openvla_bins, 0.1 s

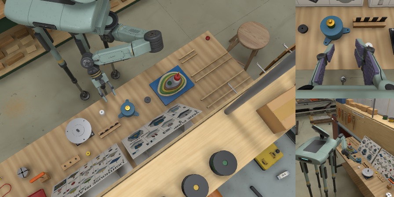R -225 -19 1374, 37 74 56, -82 54 -17, 50. Base. Camera 1412, 1 -32 -95

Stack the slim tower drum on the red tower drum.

116 141 131 129 133 140 107 128 128 128
